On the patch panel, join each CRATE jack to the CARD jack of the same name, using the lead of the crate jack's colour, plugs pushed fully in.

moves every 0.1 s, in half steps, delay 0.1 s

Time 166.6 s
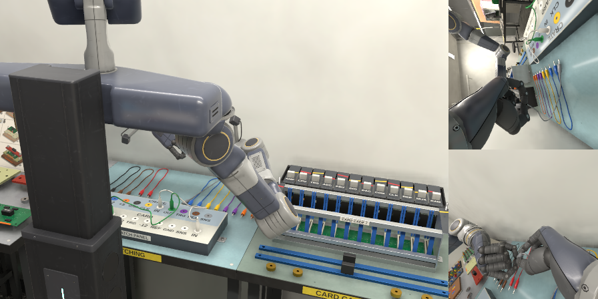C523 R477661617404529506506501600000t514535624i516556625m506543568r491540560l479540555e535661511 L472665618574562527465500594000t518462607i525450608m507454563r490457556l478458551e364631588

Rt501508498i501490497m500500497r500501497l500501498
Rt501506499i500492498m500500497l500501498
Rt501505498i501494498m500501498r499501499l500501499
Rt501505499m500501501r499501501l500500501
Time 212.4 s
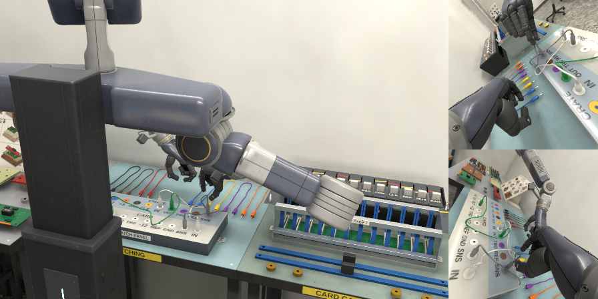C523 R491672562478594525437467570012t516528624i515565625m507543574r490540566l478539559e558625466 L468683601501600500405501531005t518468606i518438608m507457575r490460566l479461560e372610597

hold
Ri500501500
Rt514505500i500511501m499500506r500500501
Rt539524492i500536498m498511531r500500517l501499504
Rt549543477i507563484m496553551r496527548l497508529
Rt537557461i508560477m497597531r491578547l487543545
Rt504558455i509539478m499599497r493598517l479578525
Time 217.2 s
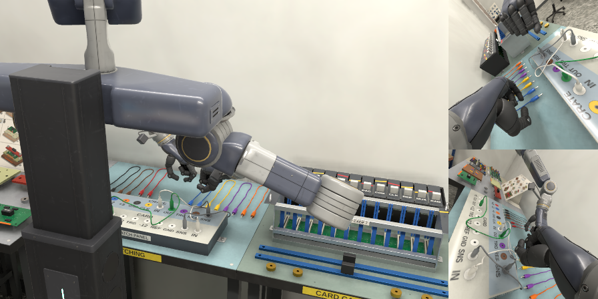C523 R491672562478595524437468571000t535565602i521542564m506540564r490538558l478537554e558626466 L468683601501600500405501531005t518468606i518438608m507457575r490460566l479461560e372610597

Rt500499501i500498503
Rt499487511i500495525m500500501r500500501
Rt495463522i500512552m500501505r500501503l500500501
Rt490439521i498550558m501502507l501501503
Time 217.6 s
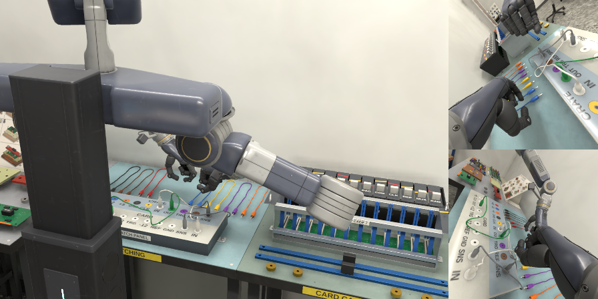C523 R491672562478595524437468571000t535562605i520539569m506540564r490538558l478537554e558626466 L468683601501600500405501531005t518468606i518438608m507457575r490460566l479461560e372610597

Rt485441511i495565539m501501506r500502506
Rt486455500i496551510m500503506r500501504l501502504
Rt488477496i496525496l500501503
Rr500501501l500500501
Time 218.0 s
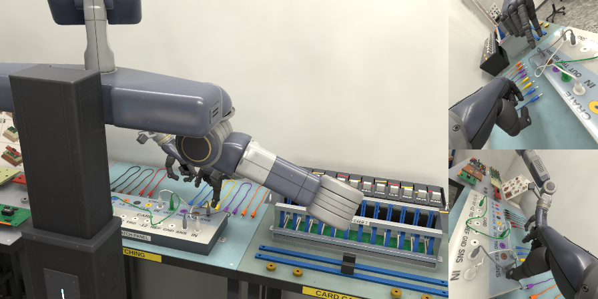C523 R491672562478595524437468571057t522497626i517597627m506542572r490539564l479538558e558626466 L468683601501600500405501531005t518468606i518438608m507457575r490460566l479461560e372610597

Rr500501501l500500501
Rt499501501i499501500r500501501
R503496500499502499500t500514501i500492500
R507492504493508499500t500517501i500489500r500500501e511484514
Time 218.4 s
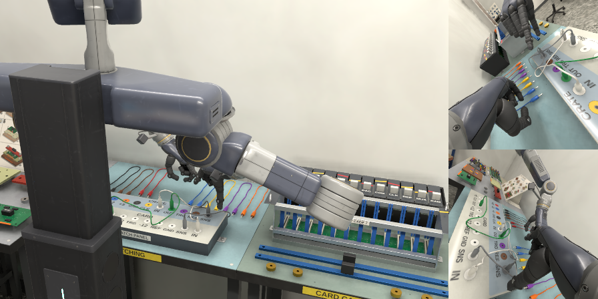C523 R491672562478595524437468571070t515488623i515602625m506544574r490540565l478539559e558626466 L468683601501600500405501531005t518468606i518438608m507457575r490460566l479461560e372610597

R513486513489516500500t500512500i500488500e515478524
R520482520483522500500t500510500i500489500
R524478521480526500500t500513500i500488500
R527476524480528500500t500513500i500488500
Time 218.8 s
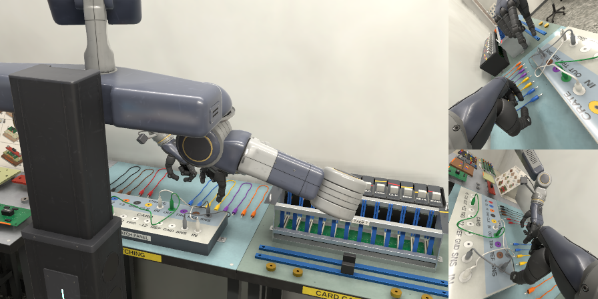C523 R493670564480596520443472578048t515504624i515589625m506544574r490540566l478539560e561622470 L468683601501600500405501531005t518468606i518438608m507457575r490460566l479461560e372610597

R527474524480530500500t500511500i500488500
R527474524480530500500t500509500i500488500
R525476523480528500500t500509500i500489500
R524478521480528500500t500509500i500494500
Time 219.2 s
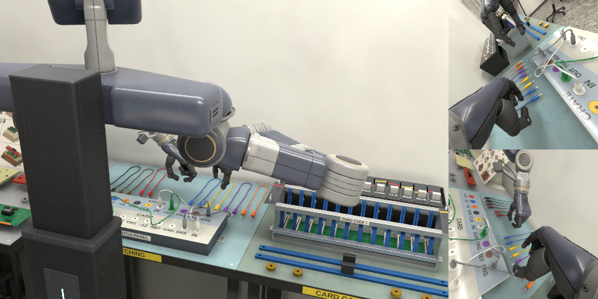C523 R500664570483598507464487592025t515519625i515573626m506544574r490540566l478539560e564618478 L468683601501600500405501531005t518468606i518438608m507457575r490460566l479461560e372610597

R520482517483524500500t500502499i500495499
R514486514489516500500t501514496i502483495m500500498r500501498l501500498
R507490507494510500500t500503499i500496499m501500500r500501500l501500500
Rt501515496i502487496m500500498r500500498l501500498
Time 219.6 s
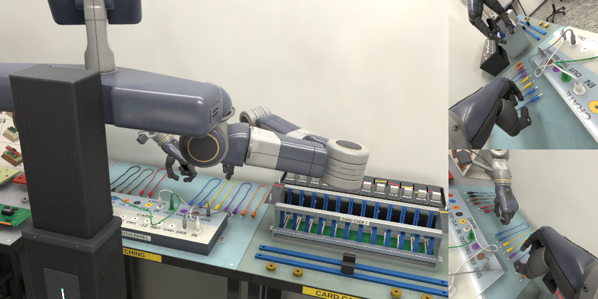C523 R505661573483599498480498598014t515525624i515566625m506544574r490540566l478539560e566613486 L468684601501600500405501531005t518468606i518438608m507457575r490460566l479461560e372610597

Rt500496502i499509503m500500501r500500501l500500501
Rt500504499i500497499m500500499r500500499l500500499
Rt499492503i498510503m500500502r500500501l500500501
Rm500500501
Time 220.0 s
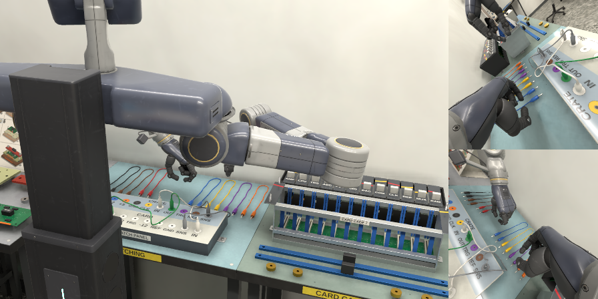C523 R505660574483598497483500598004t516533623i516560624m506544573r490540565l479539559e566612486 L468683601501600500405501531005t518468606i518438608m507457575r490460566l479461560e372610597

hold
hold
hold
Re496528501
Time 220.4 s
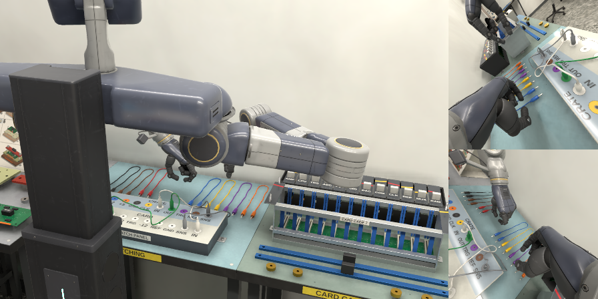C523 R505660574483599497483500598011t515528625i515565626m506544574r490540566l479539559e566612486 L468683601501600500405501531005t518468606i518438608m507457575r490460566l479461560e372610597

Re489556503
Re484568501
Re480568506
Re477566508
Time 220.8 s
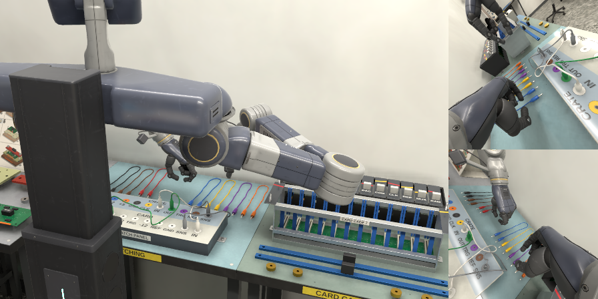C523 R505660574483598497483500598012t515528625i515565626m506544574r490540566l479539559e564622486 L468683601501600500405501531005t518468606i518438608m507457575r490460566l479461560e372610597

Re479554507
hold
hold
hold
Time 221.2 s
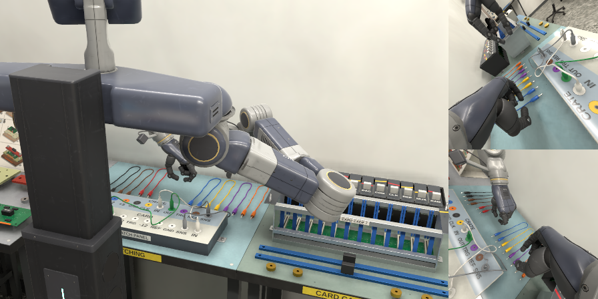C523 R505660574483598497483500598012t515528625i515565626m506544574r490540566l479539559e560633487 L468683601501600500405501531005t518468606i518438608m507457575r490460566l479461560e372610597

R508502503 L504514487500500497500
R521504510 L514530475499502493500
R532506516 L523550460497504489500
R537508517 L527562453496504487500e510560490
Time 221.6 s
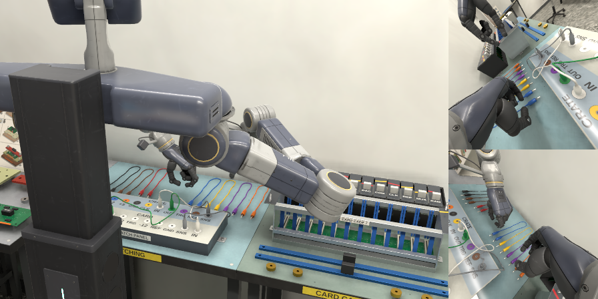C523 R508661576483598497483500598012t515528625i515565626m506544574r490540566l479539559e560633486 L471688598504600499405504532005t518468606i518438608m507457575r490460566l479461560e372613596

R531508514 L520560463497502492500e513552490
R523504511 L509550480499502496500e510542490
R511502506 L501534493500500497500e506530492
L499522496e503518494
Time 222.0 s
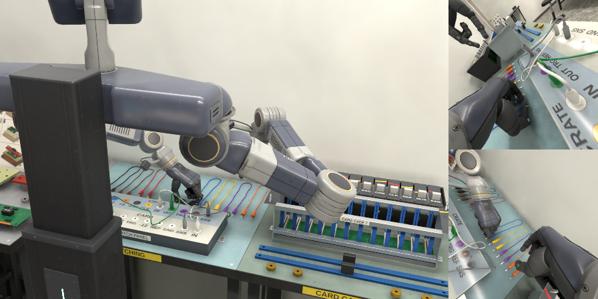C523 R515662579483598497483500598012t515528625i515565626m506544574r490540566l479539559e560633486 L475701591509600497406510534005t518468606i518438608m507457575r490460566l479461560e375624594

Le501508499
R497498497 L499502499
hold
hold
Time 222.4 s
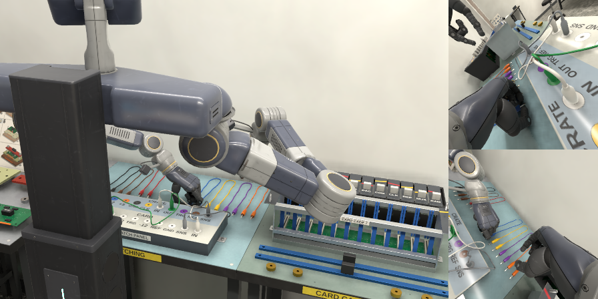C523 R515662579483598497483500598012t515528625i515565626m506544574r490540566l479539559e560633486 L475703591510599497406510533005t518468606i518438608m507457575r490460566l479461560e375627594

hold
hold
hold
Lt500495500i501505500
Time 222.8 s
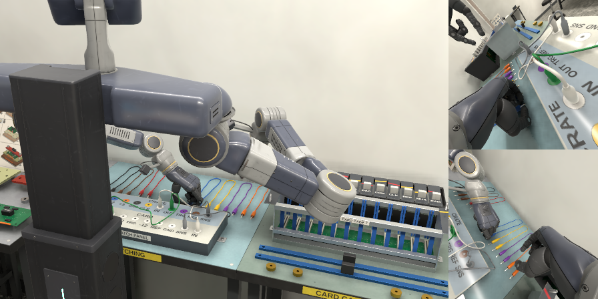C523 R515662579483599497483500598012t515528625i515565626m506544574r490540566l479539559e560633486 L475703591510599497406510533005t518468606i518438608m507457575r490460566l479461560e375626594

hold
Li501505500
Li500505500
Li500505500
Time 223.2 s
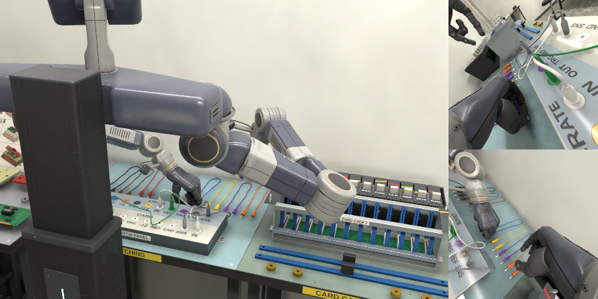C523 R515662579483598497483500598012t515528625i515565626m506544574r490540566l479539559e560633486 L475703591510599497406510533000t518463606i519443608m507457575r490460566l479461560e375626594

Lt499503500i500505500
Lt500501500i500501499
Lt500498499i501503498m500500498r500500498l500499498
L499500499t501496498i501503498m500500497r500500497l501500497
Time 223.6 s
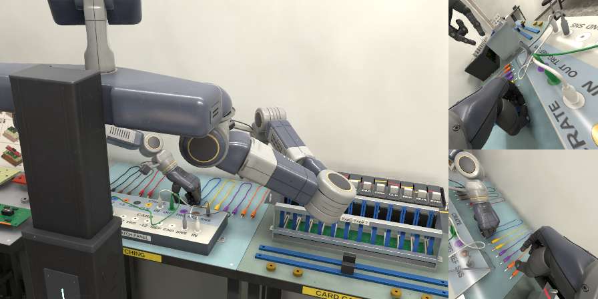C523 R515662579483598497483500598012t515528625i515565626m506544574r490540566l479539559e560633486 L475703591510599497406510533000t517465606i519447608m507457574r490460566l479461560e375626594

Lm500500497
L499502499t500497499i500503499m500500497r500500497l501499497
Lt500497499m500500497r500500497l501500498
Lm500500497l500500498
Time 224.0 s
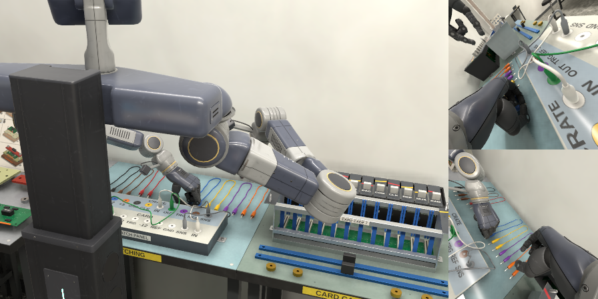C523 R515662579483598497483500598012t515528625i515565626m506544574r490540566l479539559e560633486 L475703591510599497406510533000t518463605i520448607m507457571r490460563l479461556e375627593

Lm500500497r500500497l500500498
L499502499m500500497
Lr500499498l500499499
Lt500497499m500499498l500499499
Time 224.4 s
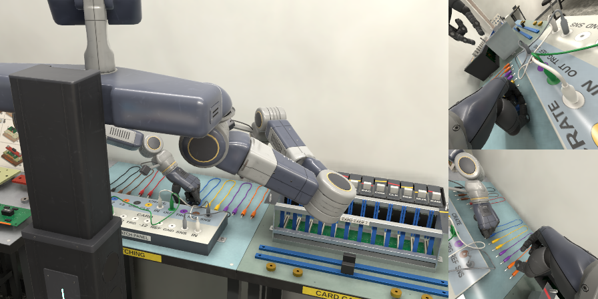C523 R515662579483599497483500598012t515528625i515565626m506544574r490540566l479539559e560633486 L475703591510599497406510533000t518463605i519449607m507457567r490460559l479460554e375627593

Lr499498499
L499500499m500499500
hold
Li501503498l500500501
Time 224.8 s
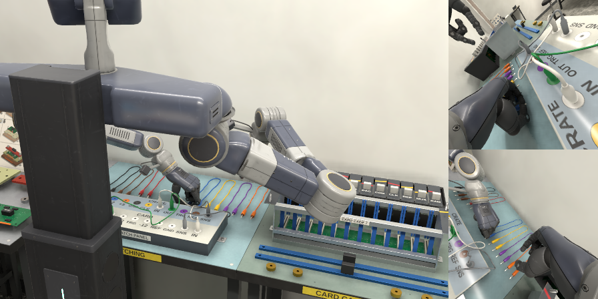C523 R515662579483599497483500598012t515528625i515565626m506544574r490540566l479539559e560633486 L475703591510599497406510533000t518462605i519449607m507456566r490458558l479459553e375627593

hold
hold
L499502499
hold
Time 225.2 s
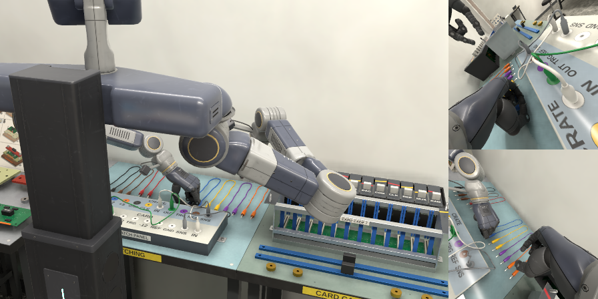C523 R515662579483599497483500598012t515528625i515565626m506544574r490540566l479539559e560633486 L475703591510599497406510533000t518462605i520449607m507456566r490458559l478459554e375627593

hold
Li500503499r500500501
Lm500501501r500501501
hold
Lr500500501l501500501
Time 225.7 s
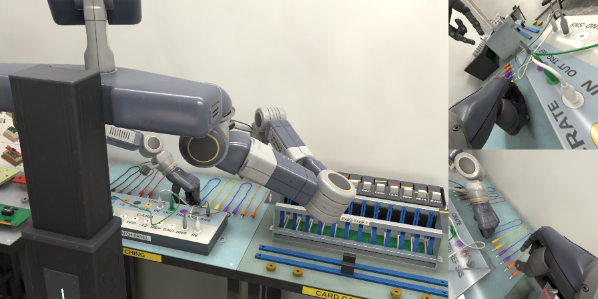C523 R515662579483599497483500598012t515528625i515565626m506544574r490540566l479539559e560633486 L475703591510599497406510533000t517462605i520449607m507456566r490458559l478459554e375627593

Lm500500501r500500501
hold
L500498500
L500484500500502500500
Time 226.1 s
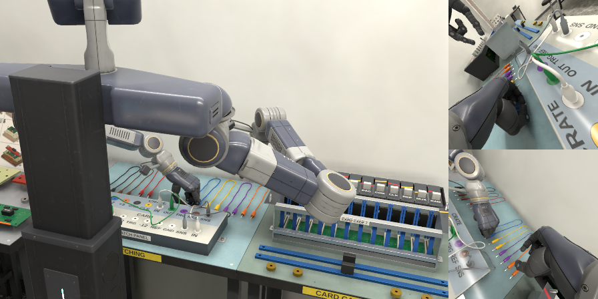C523 R515662579483599497483500598012t515528625i515565626m506544574r490540566l479539559e560633486 L475703591510599497406510533000t517462605i519449607m507456568r490459560l479459555e375627593

L501466501503504500500
L511456506510512499500
L524456510518520499500t501496499i501504497
L528462514523526497500e534472514
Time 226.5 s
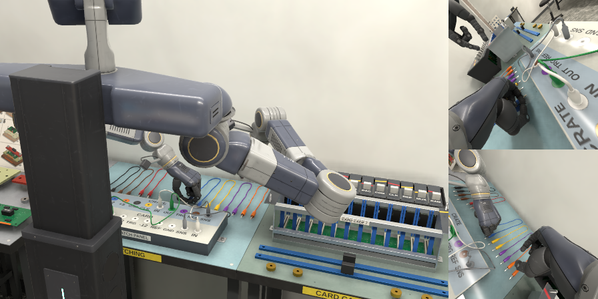C523 R515662579483598497483500598012t515528625i515565626m506544574r490540566l479539559e560633486 L475698592510600498407509536000t517462605i519449607m507456568r490459560l479459555e376624595

L528466514523528497500t501495499i501505497m500500499r500500499l500500499
L527470513523526494500t501494498i501506496m500499498r500499498l500500498
L525472514521526490500
L524474516521526487500t501493497i501508495m500499498r500499498l500499498
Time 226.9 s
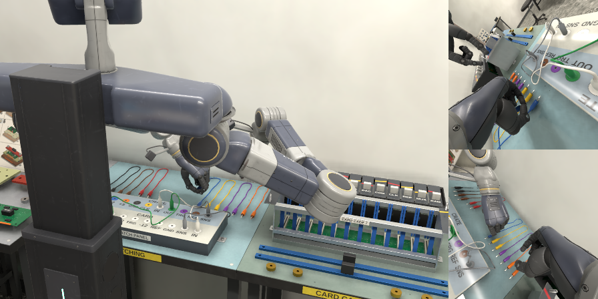C523 R515662579483598497483500598012t515528625i515565626m506544574r490540566l479539559e560633486 L483690596514598514418503556000t518462606i520449608m507456567r490458560l478459554e382618597

R497498500 L524476513521524485500
R501500510497500506500 L524478513520522483500t501493496m500500498r500499498
R504502521493502513500 L524482513518524482500e506514497
R506502534491504520500 L521484513517524480500
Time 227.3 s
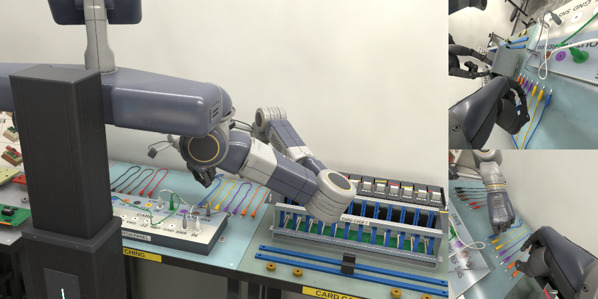C523 R515662580481598496483500598012t515528625i515565626m506544574r490540566l479539559e560633487 L489684600528593526430502571000t518462607i522449608m507455565r490457558l478458552e384620597

R510502544490504527500 L521484513517522477500
R511504551489504531500 L520486514517522477500
R511506554487504532500 L520486511516522476500
R511506554489506534500 L521488510516522476500
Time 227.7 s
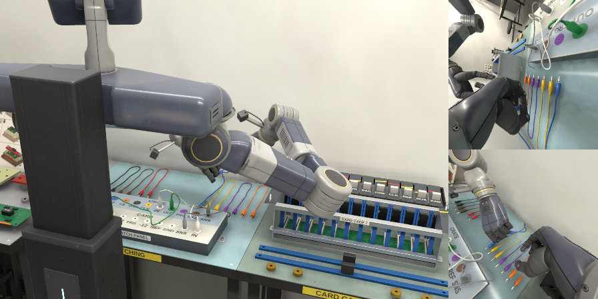C523 R517663589463592489485505599012t515528625i515565626m506544574r490540566l479539559e559635495 L495681603547583530444502583000t518462607i522449608m507455564r490457557l478458552e384626595

R513506552487506532500e490502555 L520490511514522477500
R511508551487504532500e488498559 L520492511513522476500
R508510554489506531500 L517494511511520477500
R498518549489506531500 L513494507510514482500t502492496i499508494m500500499r500500499l500500499
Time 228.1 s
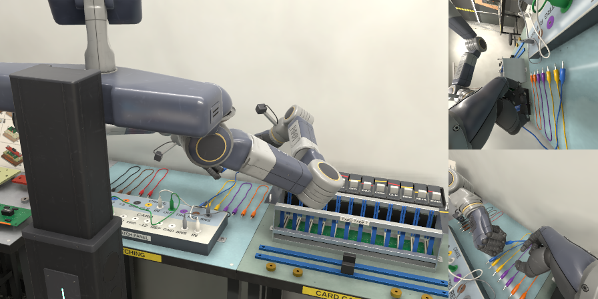C523 R519664601440578482486512598012t515528625i515565626m506544574r490540566l479539559e557636508 L500678606566570529458501591000t518462607i522449608m507455564r490457557l478458552e386634592

R487526541490504527500 L507494504507510487500
R472536523494502514500 L503496503
R459538507499502504500 L500498500501502499500i502508495
R455520497
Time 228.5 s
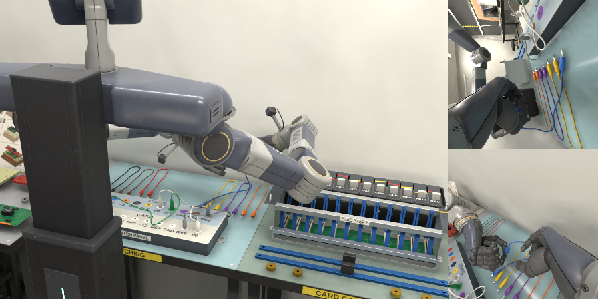C523 R516670610426564479486516598012t515528625i515565626m506544574r490540566l479539559e552639517 L503677608574562526466501594000t519462607i519449608m507455563r490457556l478458551e388638590

R459498496 L497498497
R465488496e503496500
R472486497
R483488497
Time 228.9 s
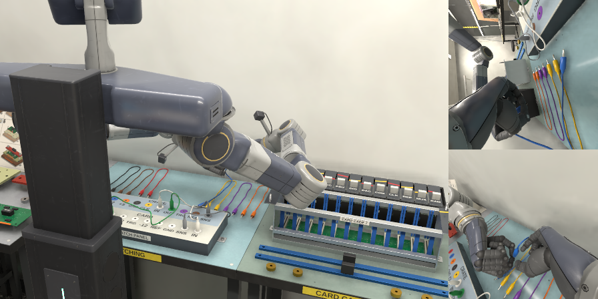C523 R507671609426564479486516598012t515528625i515565626m506544574r490540566l479539559e550641517 L503677608574561526466500594000t519462607i519449608m507455563r490457556l478458551e388638590

hold
hold
hold
hold
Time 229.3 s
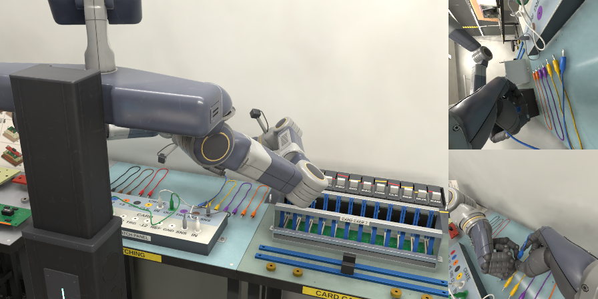C523 R505670609426564479487516598012t515528625i515565626m506544574r490540566l479539559e551641516 L503677608574561526466500594000t519462607i519449608m507455563r490457556l478458551e388638590

hold
R497500500t501507500i501494500
hold
R499498501t500506500i501494500
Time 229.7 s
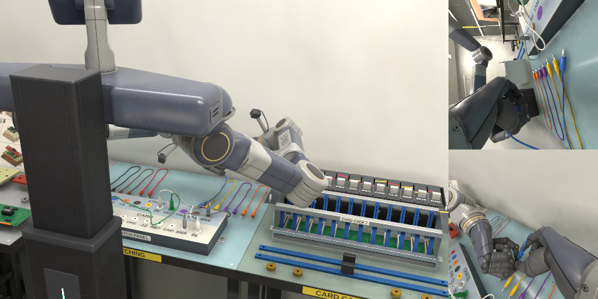C523 R505670609426564479487516598010t515529625i515564626m506544574r490540566l479539559e551641517 L503677608574561526466500594000t519462607i519449608m507455563r490457556l478458551e388638590

Rt500504499i501496499
Rt501511496i502488496m500500498r500500498l500500499
Rt502519493i503481492m500500497r500500497l500500497
Rt502523491i504477490m500500497l501500497
